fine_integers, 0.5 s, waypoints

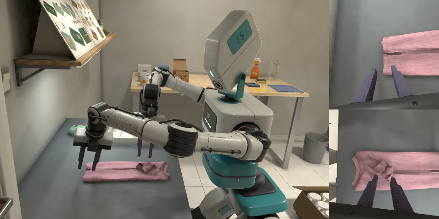R 410 35 75, 8 16 -98, 99 -13 6, 34. L 629 113 66, 24 -28 -93, -97 -14 -20, 40. Base. Camera 451 1064 632, -10 -94 -33, -99 9 5
40967,3489,7452,-23044,-20213,-2511,3382,62920,11288,6577,22554,-20292,5728,3957,0,0,0

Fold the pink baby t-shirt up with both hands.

41029,7073,2357,-22283,-21349,-2348,3382,63003,11347,6116,21827,-21020,5857,3957,-5,0,0
